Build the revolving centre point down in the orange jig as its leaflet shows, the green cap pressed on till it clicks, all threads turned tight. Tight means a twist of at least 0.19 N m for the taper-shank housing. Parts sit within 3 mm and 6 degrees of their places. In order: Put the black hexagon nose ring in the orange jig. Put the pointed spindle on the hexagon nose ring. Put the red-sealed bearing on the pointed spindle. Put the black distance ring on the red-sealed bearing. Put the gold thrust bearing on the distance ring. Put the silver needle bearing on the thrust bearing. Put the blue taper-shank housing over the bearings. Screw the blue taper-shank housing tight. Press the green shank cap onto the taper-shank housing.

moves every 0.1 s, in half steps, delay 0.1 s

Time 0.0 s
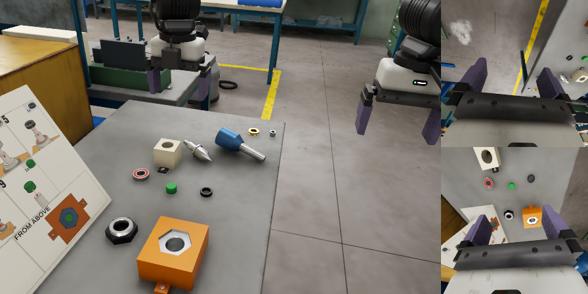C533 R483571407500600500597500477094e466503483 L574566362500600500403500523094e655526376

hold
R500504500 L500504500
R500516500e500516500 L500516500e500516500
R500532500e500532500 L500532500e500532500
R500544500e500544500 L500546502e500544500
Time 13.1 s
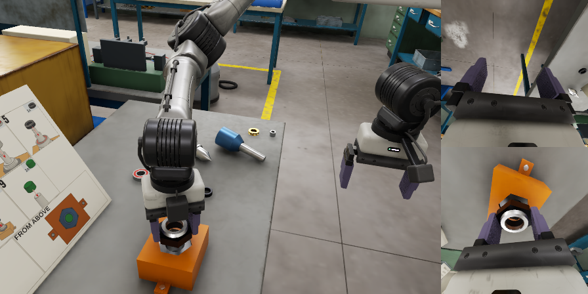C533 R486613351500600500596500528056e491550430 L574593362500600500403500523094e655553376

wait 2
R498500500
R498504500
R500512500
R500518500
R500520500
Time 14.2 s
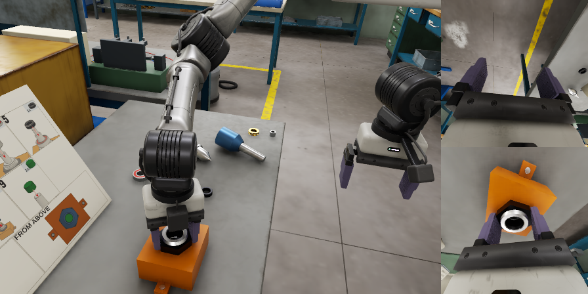C533 R486618351500600500596500528056e493551429 L574593362500600500403500523094e655553376

hold
hold
R500502500500500500515
hold
hold
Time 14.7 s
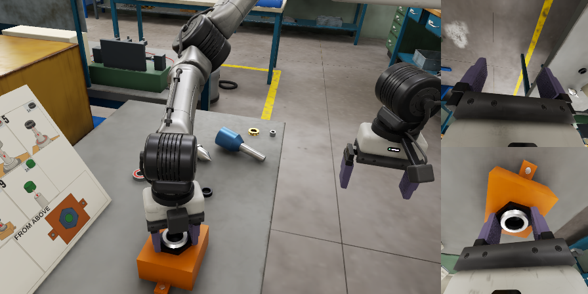C533 R486619351500600500596500528056e493551429 L574593362500600500403500523094e655553376

hold
hold
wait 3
R500494500
R500486500
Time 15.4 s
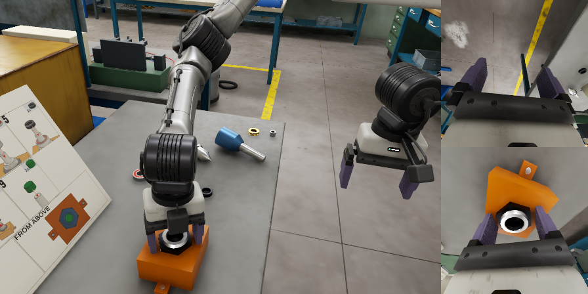C533 R486620351500600500596500528071e493551429 L574593362500600500403500523094e655553376

R500470502e481488508
R499456508
R498440528498496500500
R499434554498492498461
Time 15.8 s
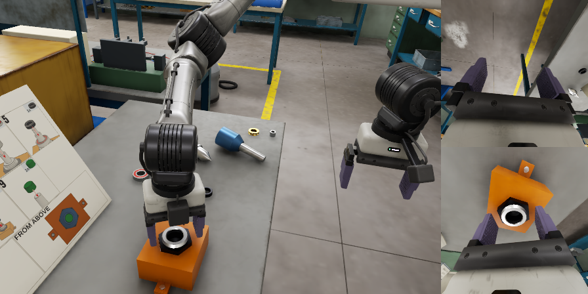C533 R486614351500600500596500528071e490550431 L574593362500600500403500523094e655553376

R500436581496488498500
R500444593494486497500
R499452599494484497500
R501460601495484495500
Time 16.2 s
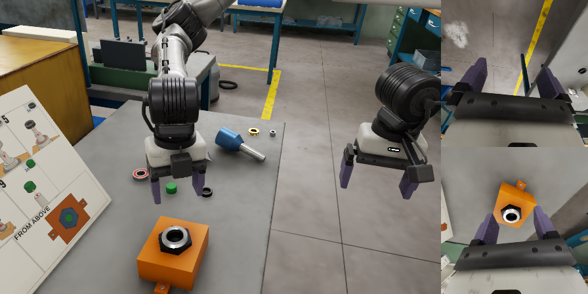C533 R486602363500600497594501534067e478546448 L574593362500600500403500523094e655553376

R501466603495484495500
R500470607495482495500
R500476609495482495500
R500482609495482495500
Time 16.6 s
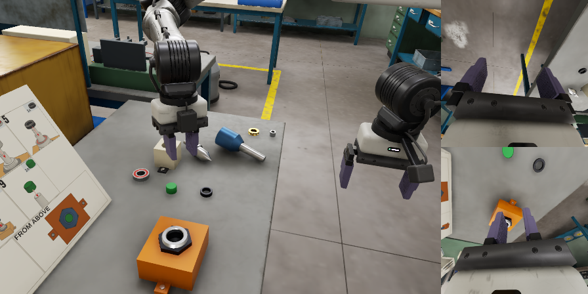C533 R486593387503600492588501547032e468536470 L574593362500600500403500523094e655553376

R500490609495484495500
R500496609495484495500
R500504609495482495500
R500514609495482495500
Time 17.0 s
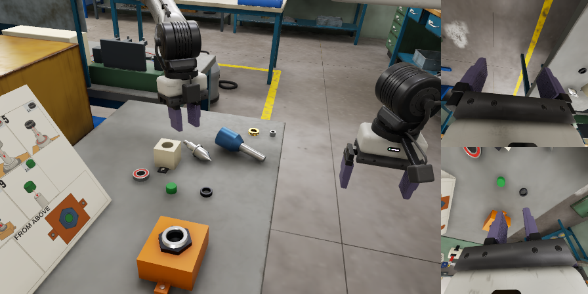C533 R486591410507599489582500557032e460514487 L574593362500600500403500523094e655553376

R500528605495482495500
R501542599495484493500
R503560587497484494500
R503574573497484496500
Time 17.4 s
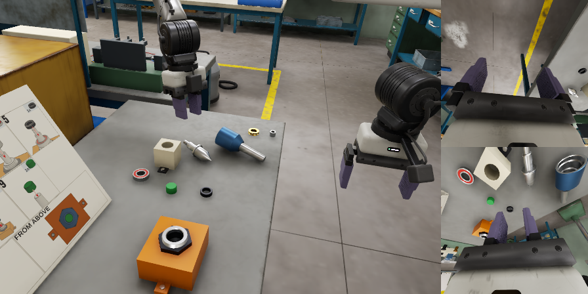C533 R486595429511598486575501566032e457490488 L574593362500600500403500523094e655553376

R501580551496486498500
R500578530498490498500
R500562514
R501544506500498500500
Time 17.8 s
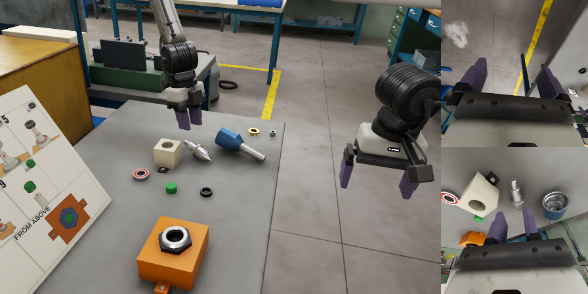C533 R486612443516598485568500574032e458499492 L574593362500600500403500523094e655553376

R500526502
R498512500
R498504500
hold
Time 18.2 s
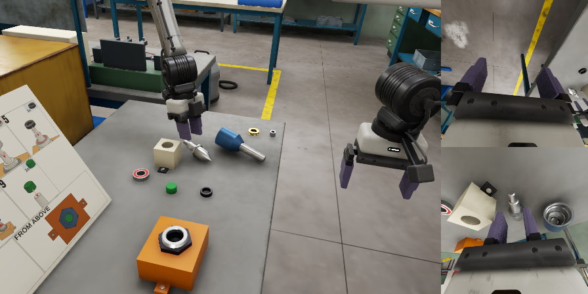C533 R486618444516598485567500574032e460506494 L574593362500600500403500523094e655553376

hold
hold
R500504500
R500512502
R502526502
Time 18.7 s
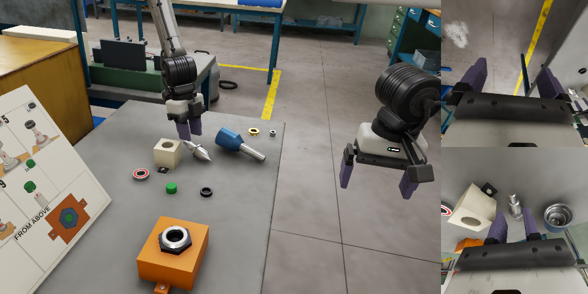C533 R486619444516598485567500574032e460507494 L574593362500600500403500523094e655553376

R502538502
R502538500
R500532500498500500468
R498520500
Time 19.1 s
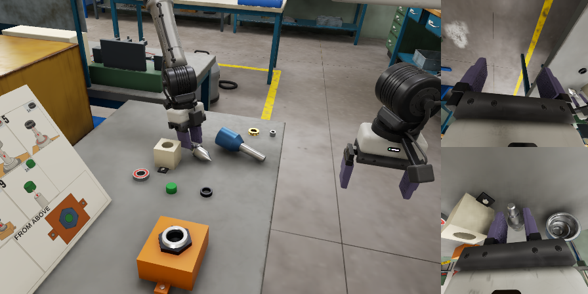C533 R486626444517597485567500574032e462514495 L574593362500600500403500523094e655553376

R500510500
hold
hold
hold
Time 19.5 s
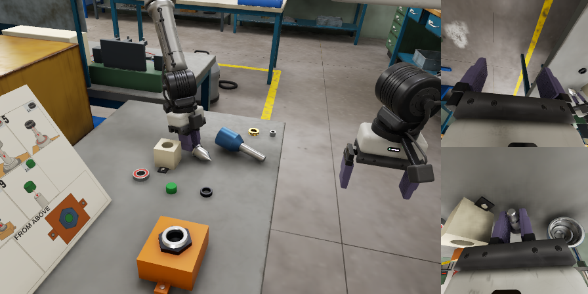C533 R486628444517597485567500574020e463516496 L574593362500600500403500523094e655553376

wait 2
R498494500
R498482500
R499454496502498502500
R499428490505492505500
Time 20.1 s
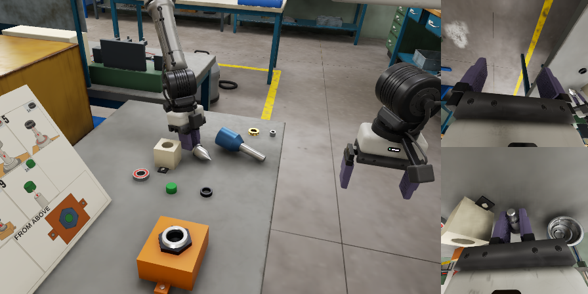C533 R486628444516597485567500574019e462515496 L574593362500600500403500523094e655553376

R497414473512482514500
R498414455517472522500
R498424441520468531500
R499438433520466533500
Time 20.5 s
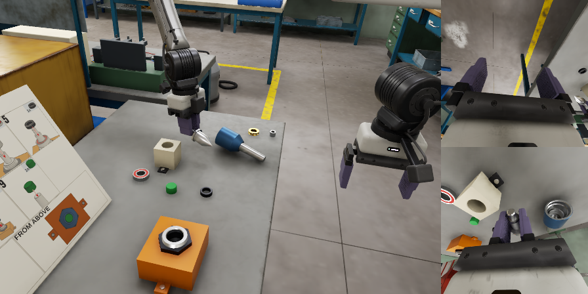C533 R486611440508600494558500582019e459505492 L574593362500600500403500523094e655553376

R498448425518464535500
R496454419515464536500
R497460415513464536500
R497464411511464538500
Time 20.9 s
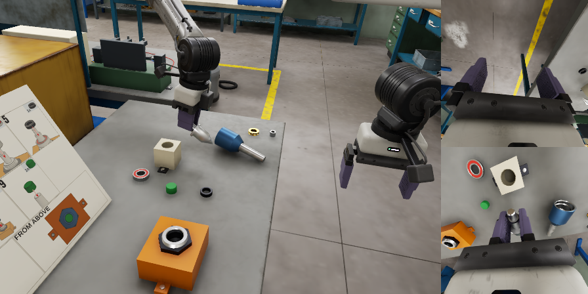C533 R485599425482598507535500594019e461518488 L574593362500600500403500523094e654553376

R496468407509464539500
R496472405505464539500
R498476405503464539500
R498480403501464540500
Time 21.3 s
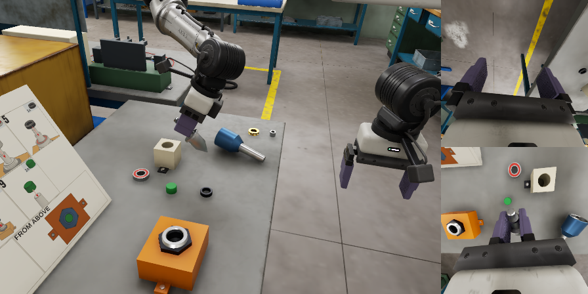C533 R484593406454589505510500600019e467535474 L574593362500600500403500523094e654553376

R499484401499464540500
R499486399495464540500
R501488399493464539500
R501492399491464539500
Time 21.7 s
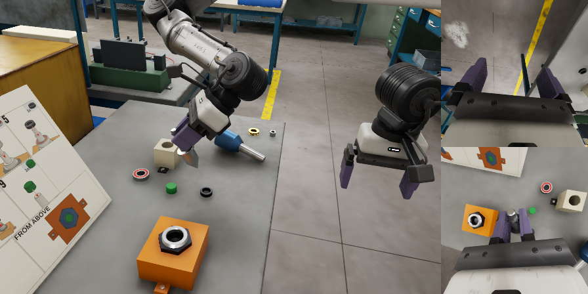C533 R484589386432572490485500599019e472542459 L574593362500600500403500523094e655553376

R503498400487462539500
R503502400487464537500
R504508404488468531500
R505514412487474524500
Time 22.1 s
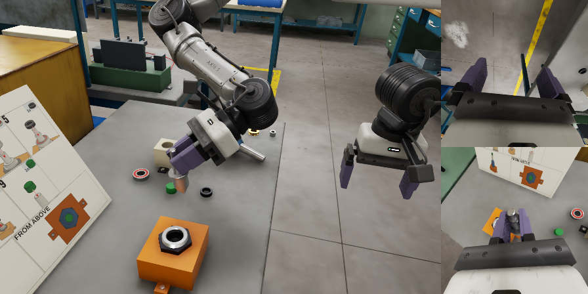C533 R484589366420550466461500592019e478545448 L574593362500600500403500523094e655553376

R505520432490482517500
R504520454495490509500
R503516474
R502508488
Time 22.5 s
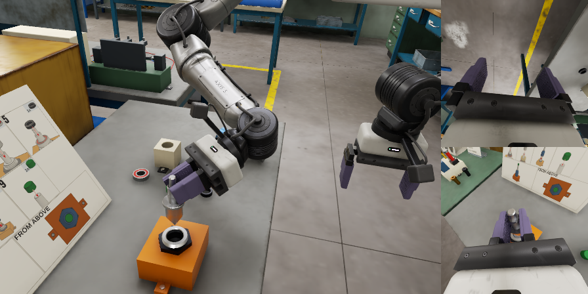C533 R484592352420537453449500586019e483548440 L574593362500600500403500523094e655553376

hold
hold
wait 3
R500504500
R500510500
